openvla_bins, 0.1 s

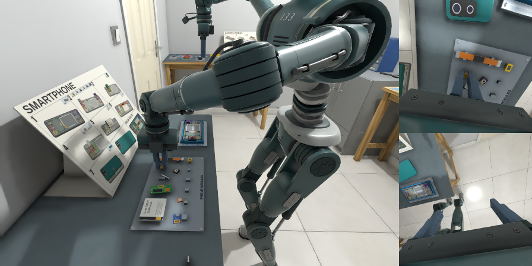R 18 -378 943, 0 86 50, 3 -50 86, 110. L -119 99 631, -1 86 51, 100 2 -1, 11. Base. Camera 1280, 0 -86 -50

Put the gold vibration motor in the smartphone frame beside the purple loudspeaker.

128 128 128 128 128 128 255 128 126 127 128 128 128 18 128 128 128
